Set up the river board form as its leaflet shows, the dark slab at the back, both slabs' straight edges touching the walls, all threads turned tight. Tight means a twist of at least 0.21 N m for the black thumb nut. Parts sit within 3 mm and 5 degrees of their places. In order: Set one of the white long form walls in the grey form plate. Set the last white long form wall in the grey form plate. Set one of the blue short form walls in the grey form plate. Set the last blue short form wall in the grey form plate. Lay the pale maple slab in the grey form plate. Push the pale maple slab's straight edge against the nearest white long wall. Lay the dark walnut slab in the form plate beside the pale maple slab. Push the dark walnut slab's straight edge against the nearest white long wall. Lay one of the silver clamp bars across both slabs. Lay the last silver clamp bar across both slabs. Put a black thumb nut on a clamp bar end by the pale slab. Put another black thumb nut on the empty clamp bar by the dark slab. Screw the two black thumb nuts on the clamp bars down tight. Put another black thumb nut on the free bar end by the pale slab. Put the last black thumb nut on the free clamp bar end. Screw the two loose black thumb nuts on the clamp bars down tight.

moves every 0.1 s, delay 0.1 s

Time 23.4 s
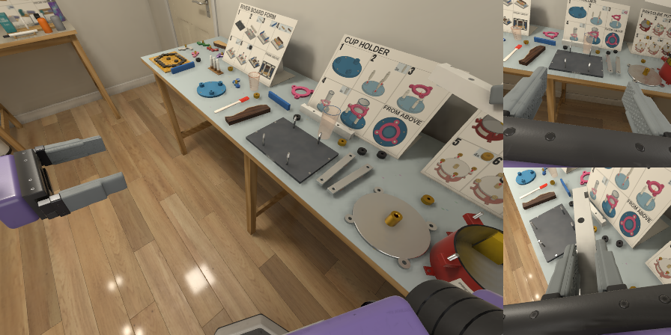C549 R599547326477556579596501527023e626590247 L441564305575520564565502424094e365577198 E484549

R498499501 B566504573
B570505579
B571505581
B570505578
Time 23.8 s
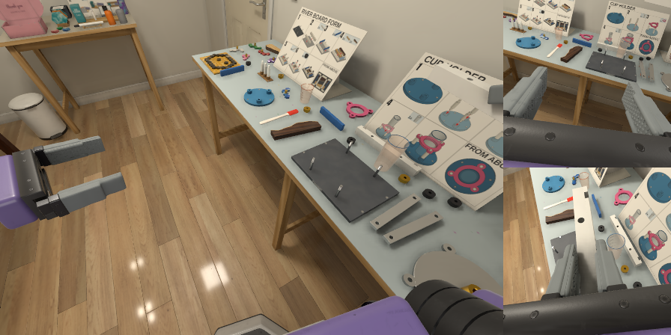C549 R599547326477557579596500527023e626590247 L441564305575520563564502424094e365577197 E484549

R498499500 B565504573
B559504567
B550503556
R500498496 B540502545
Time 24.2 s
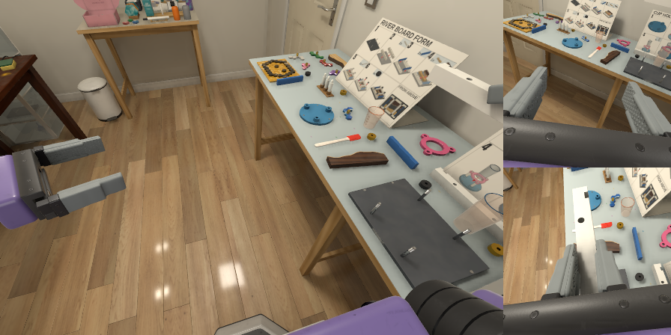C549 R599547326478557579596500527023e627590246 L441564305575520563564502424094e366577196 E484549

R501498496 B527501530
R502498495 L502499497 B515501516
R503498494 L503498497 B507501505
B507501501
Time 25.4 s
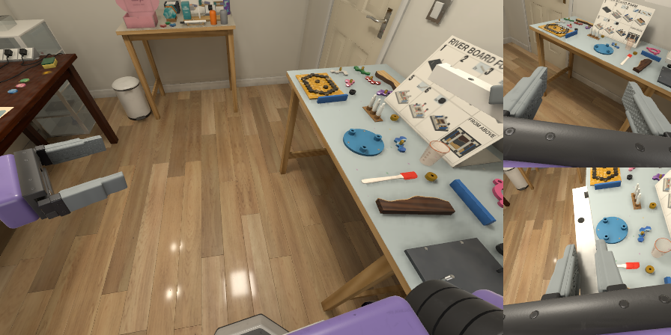C549 R599547326478556579596500527023e626590247 L441564305575520563564502424094e366577198 E484549

B568500499
B571500499
B574500499
B576500499
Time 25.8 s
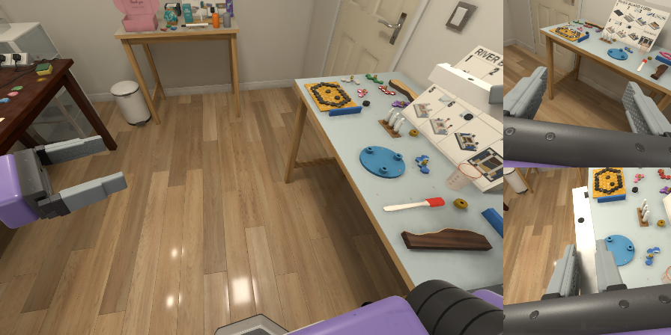C549 R599547326478557579596500527023e626590246 L441564305575520563564502424094e366576198 E484549

B578500499
B578500499
R500500500 B578500499
B577500499
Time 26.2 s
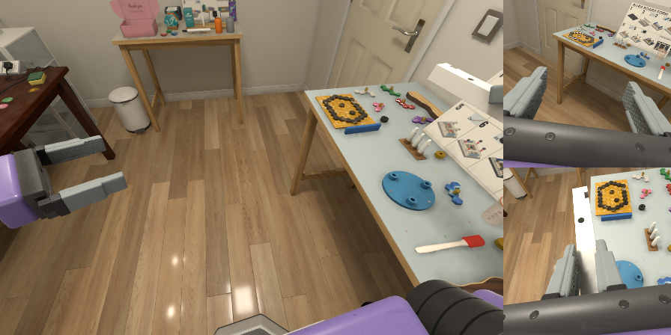C549 R599547326478557579596500527023e626590246 L441564305575520563564502424094e366576197 E484549

L500500499 B575500499
B572500500
B568500500
B563500500
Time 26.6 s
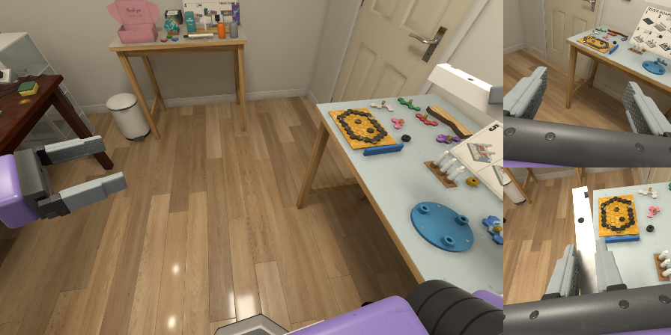C549 R599547326478557579596500527023e626590246 L441564305575520563564502424094e366576197 E484549

B558500500
B553500500
B546500500
B539500500
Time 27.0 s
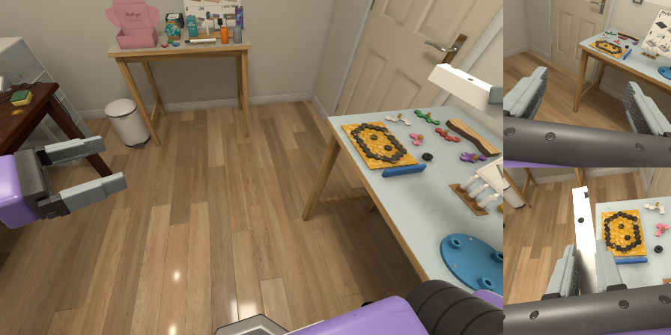C549 R599547326478557579596500527023e626590248 L441564305575520563564502423094e365576199 E484549

B532500500
B525500500
B516500500
B508500500
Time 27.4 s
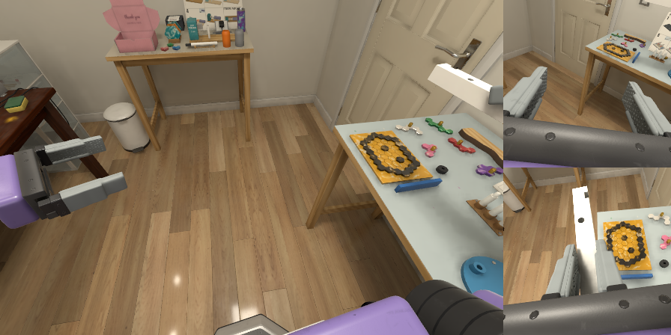C549 R599547326478557579596500527023e627590246 L441564305575520563564502423094e366576197 E484549

B503500498
B503500494
B505499486
B508499476
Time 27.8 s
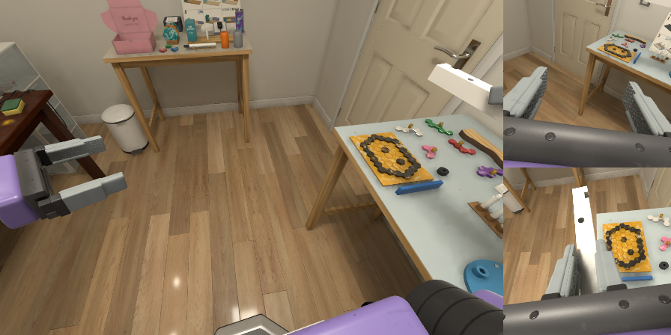C549 R599547326478557579596500527023e626590247 L441564305575520563564502423094e366577198 E484549

R500500502 B510499467
R501500500 L501500501 B513499460
B516499453
B518499446
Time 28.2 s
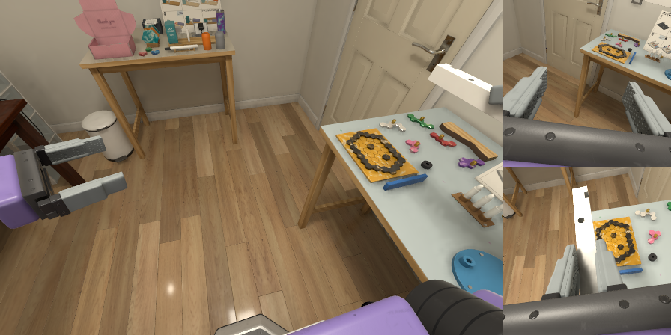C549 R599547326478557579596500527023e627590246 L441564305575520563564502424094e366576197 E484549

R500500500 B520498439
B522498433
R501499499 L501500500 B524498428
B526498425
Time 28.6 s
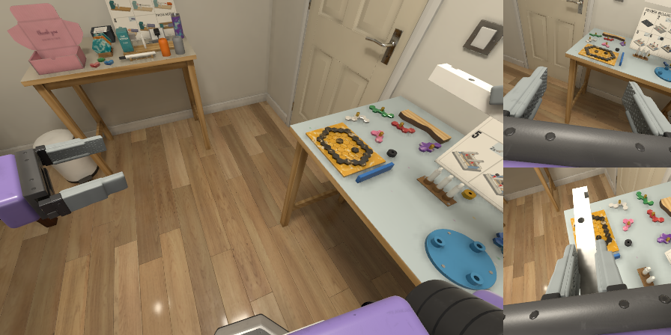C549 R599547326478557579596500527023e627590244 L442564305575520563564502424094e365576202 E484549

B527498420
R501500500 L500500501 B528497416
B528497413
B529497412
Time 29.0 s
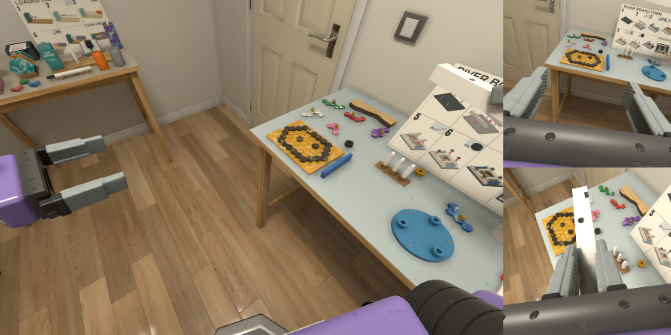C549 R600547326478557579596500527023e627590246 L442564305575520563564502423094e366576197 E484549

B530497413
B530497411
B530497411
B529497412
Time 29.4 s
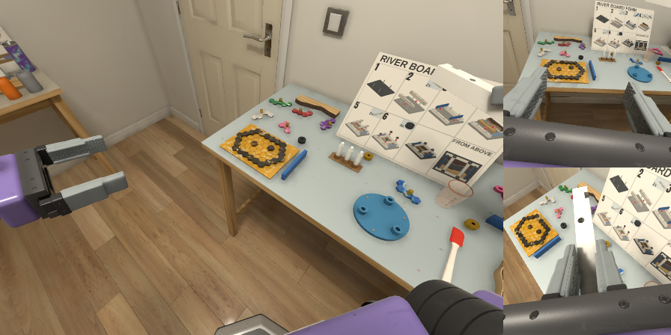C549 R600547326478557579596500527023e627590246 L442564305575520563564502423094e366576198 E484549

B529497414
B528497416
B527497419
B525497424
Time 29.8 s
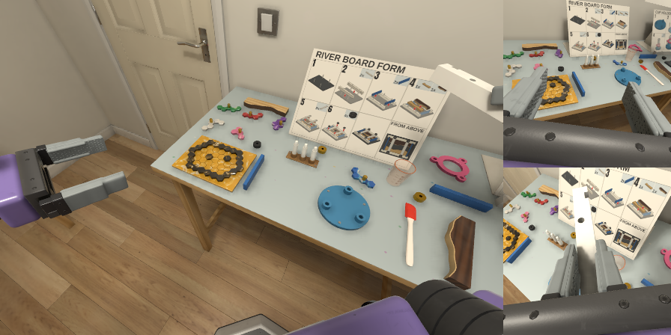C549 R600547326478557579596500527023e626590246 L442564305575520563564502423094e366576198 E484549

B524498429
R500499499 B522498434
B520498438
B518498443
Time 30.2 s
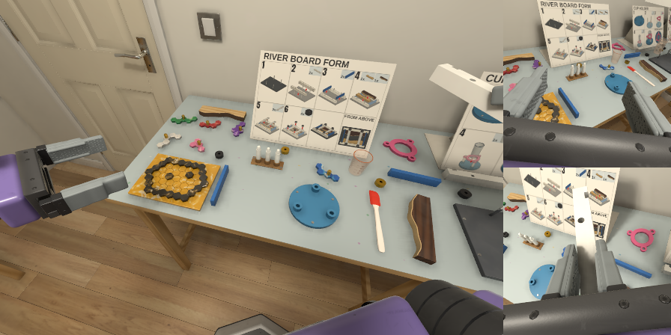C549 R600547326478557579596500527023e626590246 L442564305575520563564502423094e366576198 E484549

B516498451
B513498459
R499499500 L499500499 B511499466
B508499473
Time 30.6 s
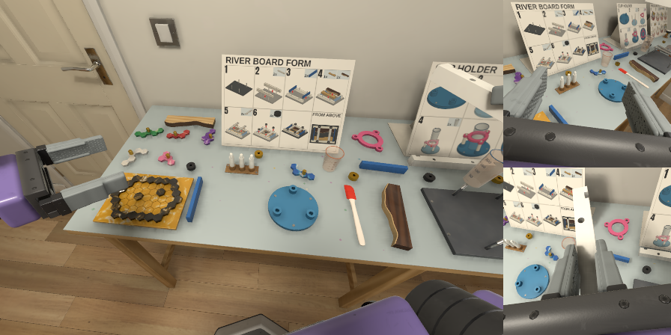C549 R600547326478557579596500527023e627590245 L442564305575520563564502423094e365576200 E484549

B506499481
R499500500 B503499489
R499499500 L499500498
hold
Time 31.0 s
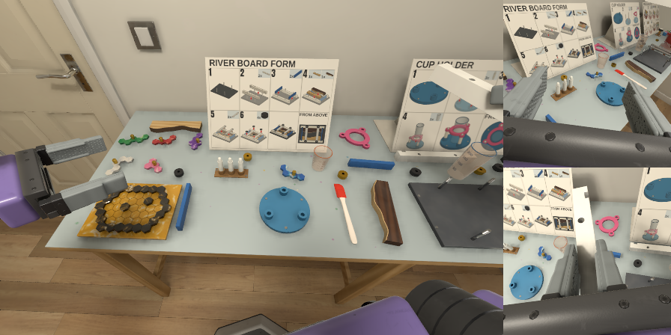C549 R599547326478557579596500527023e626590246 L441564305575520563564502423094e366576197 E484549

R499499499
hold
hold
hold
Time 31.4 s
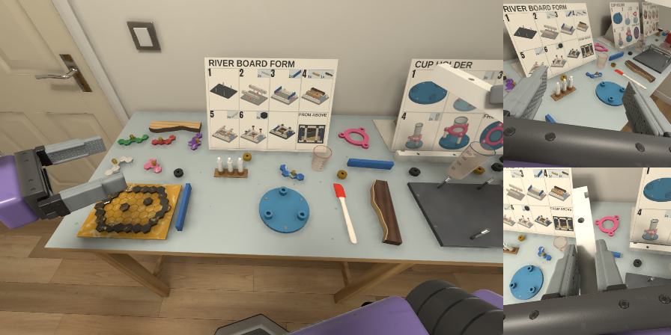C549 R599547326478557579596500527023e626590246 L441564305575520563564502424094e366577197 E484549

hold
hold
B500500500 E491501
E468503
E437507
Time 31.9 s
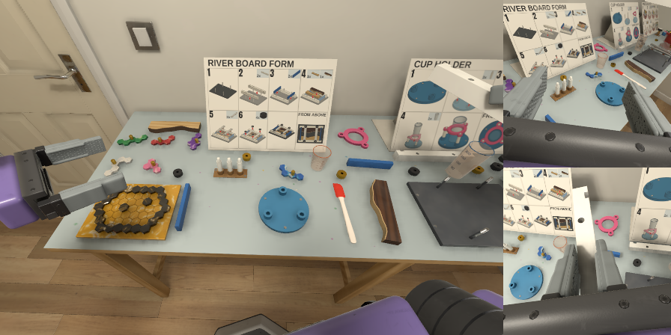C549 R599547326478557579596500527023e626590246 L441564305575520563564502424094e366577197 E484549

E414509
E411510
E432507
hold
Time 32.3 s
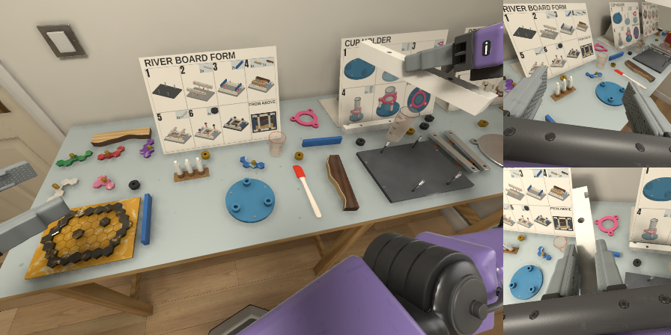C550 R573546347460557572587500549023e618589276 L424564290558520579581502441094e376576167 E471550

hold
hold
hold
hold
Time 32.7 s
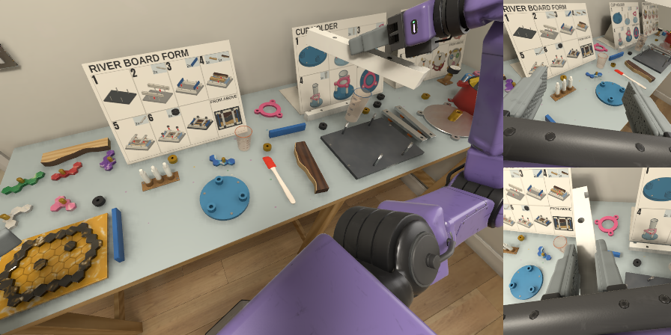C552 R549546360447557563576500564023e607589298 L414563276542520588590502457094e389576146 E460552

hold
R509511508500506500500
R517522517500513500500
R525532524500520500500
R527535526500524500500
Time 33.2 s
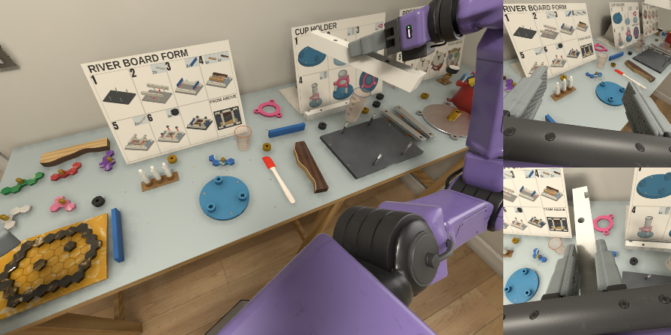C551 R551549362451557566580500559023e607590297 L414563276542520589590502457094e390576146 E460552

R527535525500527500500
R526533523500528500500
R525530521500528500500
R525528520500528500500
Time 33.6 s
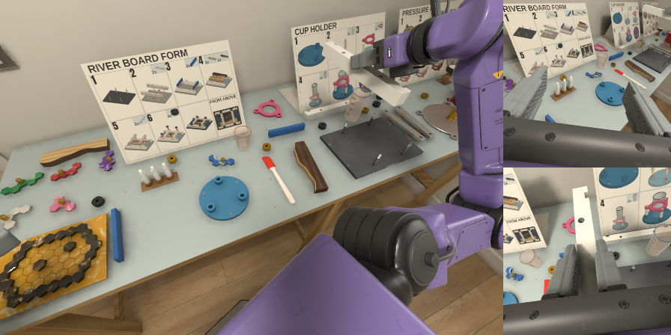C552 R559560370470557577593500536023e608595290 L414563276542520589590502457094e389576146 E460552

R524527519500528500500
R524526519500528500500
R523526517500528500500
R522525516500527500500
